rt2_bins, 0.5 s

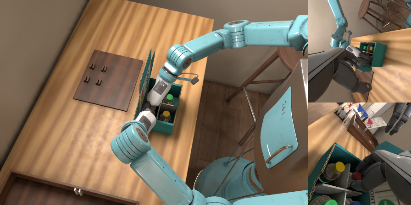R 526 -85 76, 18 3 -98, 43 89 11, 30, tips 15 24 125, 22 69 125, 4 69 125. L 563 64 205, 38 -21 -90, 49 87 0, 57, tips 15 -11 125, 21 -83 126, 4 -83 125. Base. Camera 506 438 997, 1 -51 -86, -99 -15 7

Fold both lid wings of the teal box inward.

0 112 118 171 128 128 130 169 128 126 127 128 130 128 128 129 128 118 107 113 113 104 100 104 128 128 128 128 128 128 128 128 128 128 128 128
